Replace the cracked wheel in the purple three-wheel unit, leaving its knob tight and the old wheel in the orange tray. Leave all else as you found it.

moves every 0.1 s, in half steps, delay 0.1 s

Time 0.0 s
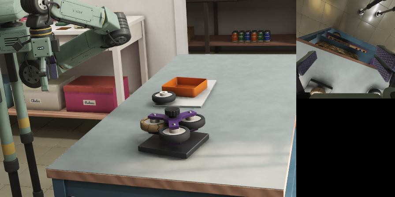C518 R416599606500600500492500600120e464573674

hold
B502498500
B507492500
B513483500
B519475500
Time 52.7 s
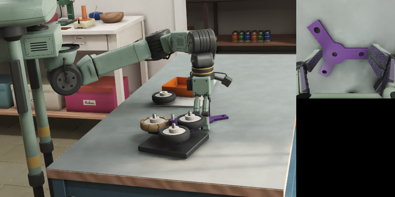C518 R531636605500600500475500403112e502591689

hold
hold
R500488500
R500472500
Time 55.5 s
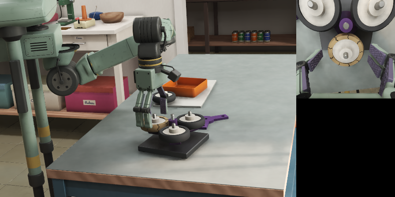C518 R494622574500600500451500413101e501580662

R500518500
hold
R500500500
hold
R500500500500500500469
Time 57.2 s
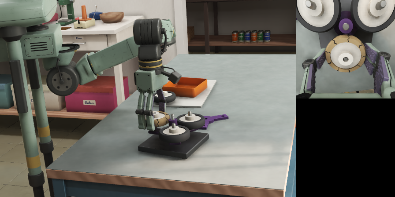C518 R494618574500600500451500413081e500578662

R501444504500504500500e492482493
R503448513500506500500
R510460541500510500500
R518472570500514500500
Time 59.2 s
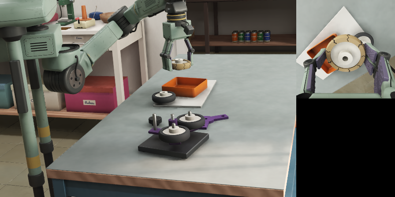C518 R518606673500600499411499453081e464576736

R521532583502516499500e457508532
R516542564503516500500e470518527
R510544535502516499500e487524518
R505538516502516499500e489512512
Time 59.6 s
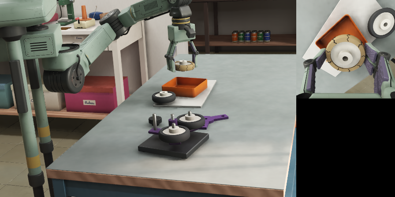C518 R521614684500600500407500463081e458580742

R501522504e493500503
R500506500500502500500e497496500
hold
hold
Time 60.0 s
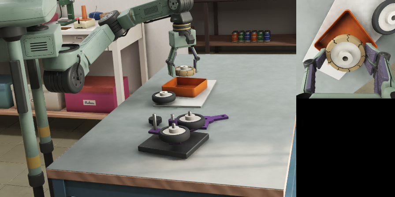C518 R522616685500600500406500467081e457580743

R497512500
R496528498
R499542498
R500546500
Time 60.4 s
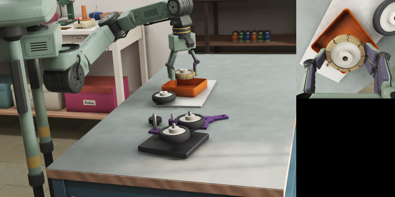C518 R521622685500600500406500467081e456582744

R500542500
R500530500
R499516498
hold
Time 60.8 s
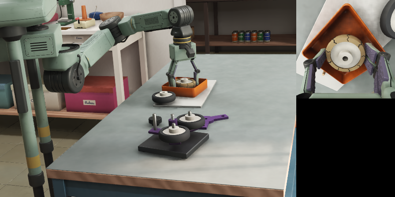C518 R521629685500600500406500467081e456586745

R500500500
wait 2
R500502500
R500506500
R500508500
R500508500
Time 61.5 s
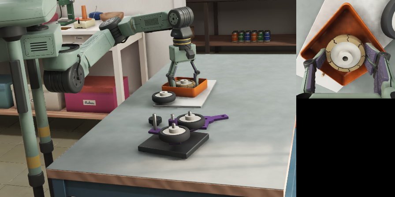C518 R521630685500600500406500467081e456586745

R500508500
R500500500
hold
hold
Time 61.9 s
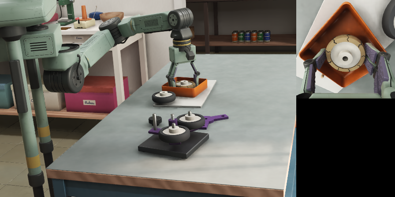C518 R521630685500600500406500467081e456587746

hold
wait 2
R500500500500500500510
hold
hold
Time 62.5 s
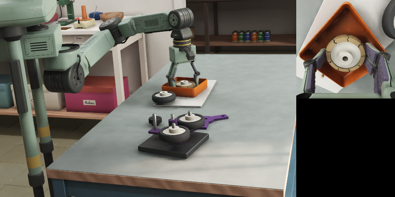C518 R521630685500600500406500467084e456587746

hold
R500498500
R500488500
R500472500
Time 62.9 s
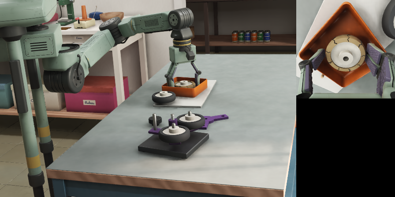C518 R521630685500600500406500467091e456586745

R499460498500502500500
R495454494500504500500
R480458475500506500500
R464468452500508500500
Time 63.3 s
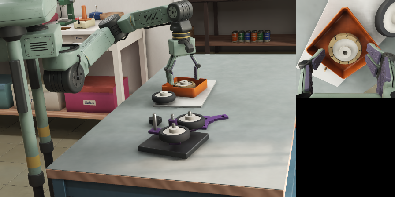C518 R520621684500600500405500469091e456581744

R450482435500510500500
R441492424500510500500
R444500427500510503500
R450502435498510501500
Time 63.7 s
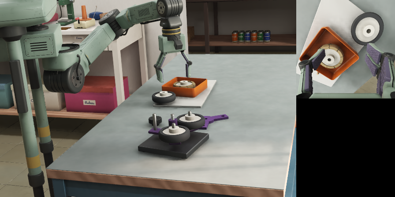C518 R509618669501600500403501476091e459577740

R463506450498510501500
R475508469498510501500
R487506484
hold
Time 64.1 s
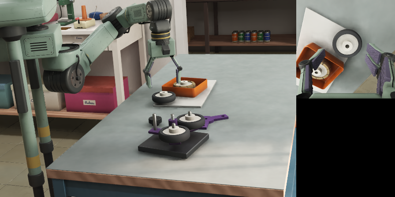C518 R501619659500600500401500483091e462576738

hold
hold
R503516500500500500510
R503534500
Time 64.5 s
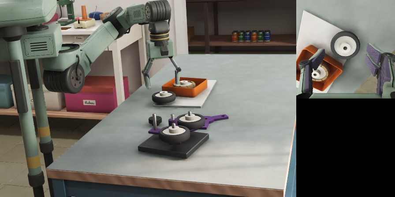C518 R501619659500600500401500483091e462577739

R500544500
R500548500
R500542500
R500532500
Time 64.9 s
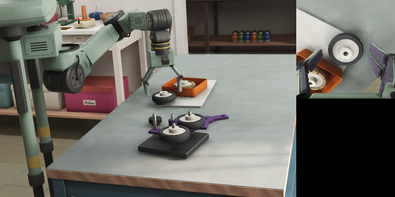C518 R502630659500600500401500483101e463581740

R500518500
R500506500
hold
hold
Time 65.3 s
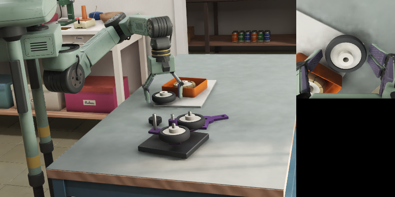C518 R502632659500600500401500483101e463582740

R500500500500500500469
hold
hold
hold
hold
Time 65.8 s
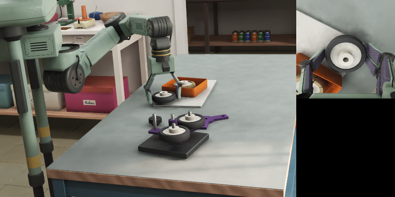C518 R502632659500600500401500483081e463582740

hold
hold
hold
R500492500
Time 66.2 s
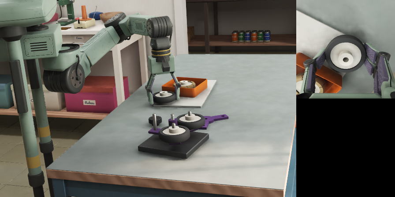C518 R502632659500600500401500483080e463582740

R500478500
R500464500
R500454500
R500446497500496500500
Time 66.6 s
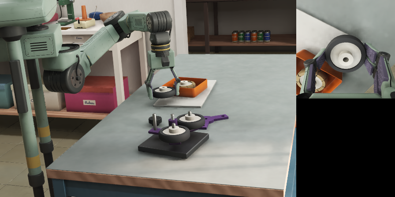C518 R502625659500600500401500483080e462579739

R499440496501490502500
R497436484500482500500
R498440468500478500500
R495448450500476500500e527464457
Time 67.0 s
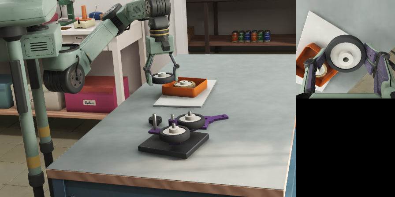C518 R501610654500600500405500469080e462570735

R495460430500476500500e545476448
R492474414500476500500e559484437
R490488405500478500500e564492430
R489496401500478500500e569502424
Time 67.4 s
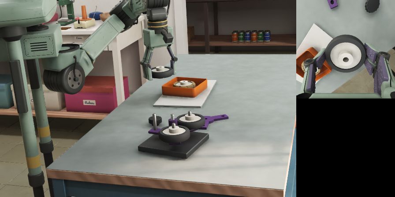C518 R500605638500600501411500454080e474566721

R490500398500476500500e572510417
R491500397497476500500e559506414
R490500395497476500500e551504410
R490500398499478498500e544504405
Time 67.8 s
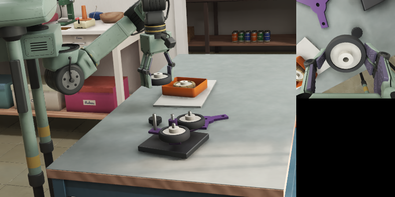C518 R498605615499600500421500439080e488567702

R490500398499478498500e541508401
R490500398499476498500e532510402
R491502399499476498500e518498404
R491502399497476500500e506488408
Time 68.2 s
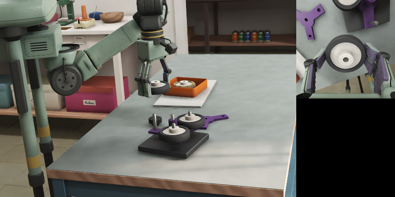C518 R495605592500600501433500426080e495568679

R493502411497478500500e508504414
R494504428499478498500e511516427
R497508451500476500500e502508452
R499504473499482498500e498500476
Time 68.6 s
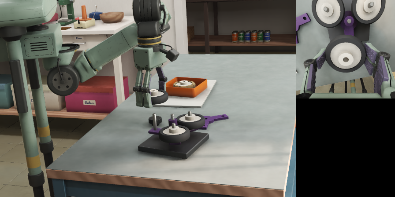C518 R494607575500600501449501414080e496569663

R500500490499492498500e499500493
Re500498500
hold
hold
R500504500
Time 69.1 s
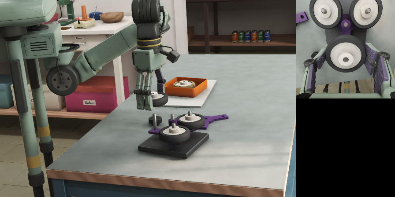C518 R494606575500600500450500413080e496568662

R500508500
R500510500
R500510500
R500510500
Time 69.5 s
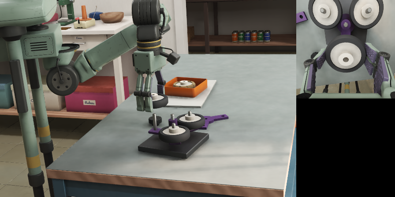C518 R494608574500600500450500413080e496569662

R500510500
R500510500498498501500
R500512500
R500512500500500500500
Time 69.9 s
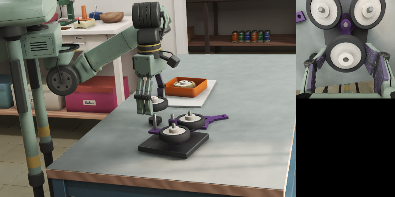C518 R494611574500600500451500413080e497570663

R500510500
R500510500
R500510500
R500510500
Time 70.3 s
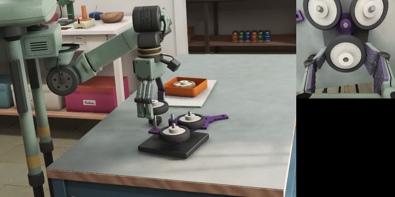C518 R494613574500600500451500413080e498571663

R500510500
R500508500
hold
hold
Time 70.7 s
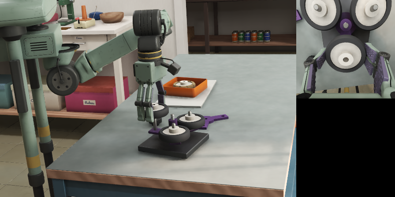C518 R494615574500600500451500413080e498572663

hold
R500514500
R500530500
R501538502
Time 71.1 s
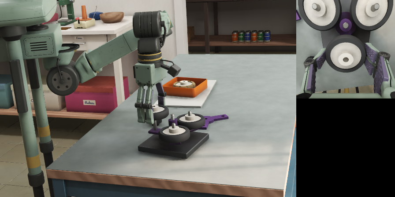C518 R494618574500600500451500413080e498573663

R500534500
R500528500
R500520500
R500510500
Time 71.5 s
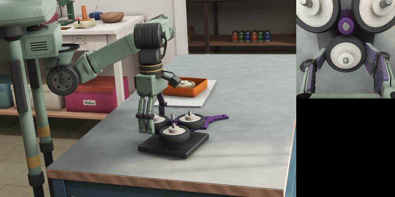C518 R494624574500600500451500413080e500576664

R500504500
hold
hold
R500500500
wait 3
R500500500500500500540
hold
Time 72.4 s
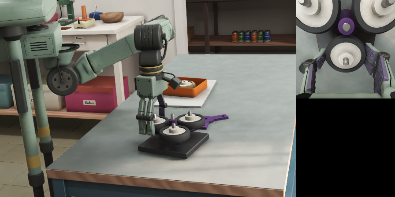C518 R494624575500600500451500413081e500576664

hold
hold
hold
hold
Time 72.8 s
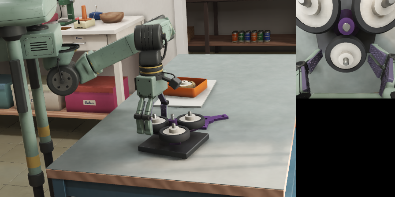C518 R494624575500600500451500413110e500576664

hold
hold
R500496500
R500484500
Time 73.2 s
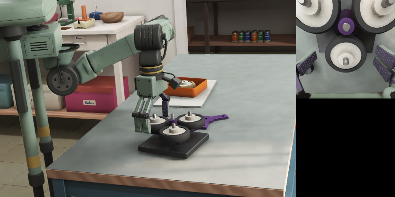C518 R494624575500600500451500413120e500576664

R500468500
R500458500
R503452503
R513458510500496500500
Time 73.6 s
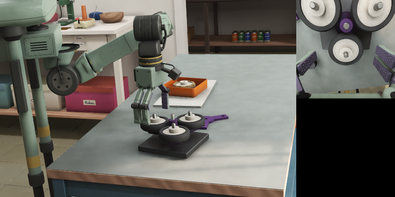C518 R494614575500600500451500413120e498572664

R529468523500492500500
R550478540500490500500
R565486553500490500500
R576494562501490502500
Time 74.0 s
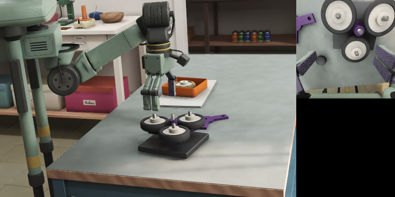C518 R504610583500600500457500410120e497570671

R579500563501490502500
R580506564502490499500
R576514562502490499500
R567526554500490500500
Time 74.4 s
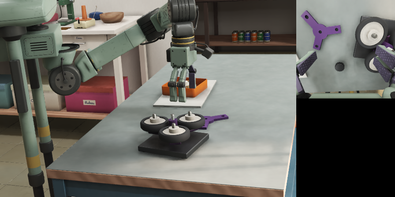C518 R521611597499600500464500407120e497573681

R555538543500490500500
R539550533502490499500
R525554521500490497500
R513546510500492497500
